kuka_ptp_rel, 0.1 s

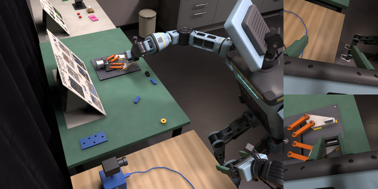R joints 117 53 -87 73 -136 97 98, 621 -566 70, 12 -69 -71, -99 -17 0, 37. L joints 67 88 -22 121 127 -70 136, 414 307 160, 18 -68 -71, -97 -26 0, 110. Torso joints 355. Base. Camera 861 646 938, -18 -69 -70, -97 24 1

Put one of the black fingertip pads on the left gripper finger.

R: PTP_REL {A1 -0.16, A2 -0.10, A3 -0.02, A4 -0.12, A5 -0.04, A6 -0.13, A7 0.10}
R: GRIP(27.6)
L: PTP_REL {A1 0.01, A2 -0.05, A3 0.00, A4 -0.02, A5 -0.04, A6 -0.04, A7 0.03}
